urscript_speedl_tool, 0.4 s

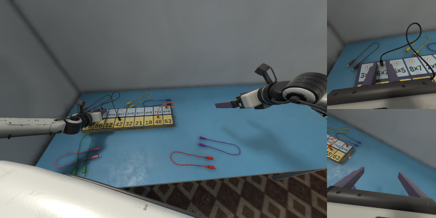R 322 361 381, -8 76 65, 93 -18 32, 128. L -399 532 463, -7 57 82, 100 0 9, 30. Base. Head 14 48. Camera 588, 0 74 67, 100 0 0

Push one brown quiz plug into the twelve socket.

speedl(in_tool([0.000, 0.000, 0.000, 0.00, 0.00, 0.00]), a=5) # right
rq_move(0) # right
speedl(in_tool([0.050, 0.014, -0.153, 0.03, 0.03, -0.04]), a=5) # left
rq_move(196) # left
set_base([0.000, 0.000, 0.000])
set_head([0.00, 0.00])
